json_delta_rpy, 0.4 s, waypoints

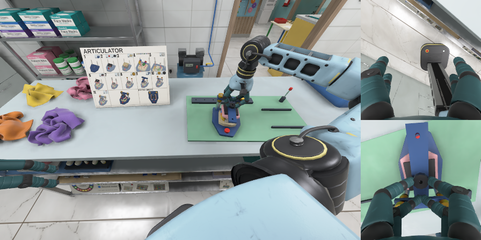R 347 -474 129, 1 0 -100, 74 68 1, 19, tips 19 -18 130, 19 18 131, -19 6 127, -19 -4 126. L 350 215 214, 0 0 -100, 0 -100 0, 112, tips 19 66 131, 19 -66 131, -19 -66 131, -19 66 131. Base. Head -33 50. Camera 117 -44 513, 54 -35 -76, -55 -84 0

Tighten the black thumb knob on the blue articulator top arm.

{"right": {"position": {"x": -4.3, "y": -2.7, "z": 3.1}, "rotation": {"roll": 0.1, "pitch": 0.6, "yaw": -15.9}, "grip": 0.04, "thumb": {"thumb_x": 0.1, "thumb_y": 22.8, "thumb_z": -11.2}, "index": {"index_x": 0.0, "index_y": -35.8, "index_z": -21.0}, "middle": {"middle_x": 0.0, "middle_y": -23.0, "middle_z": -15.3}, "ring": {"ring_x": 0.0, "ring_y": 22.0, "ring_z": -15.5}}, "left": {"position": {"x": 0.2, "y": 0.3, "z": -0.2}, "rotation": {"roll": -0.1, "pitch": 0.0, "yaw": 0.0}}}
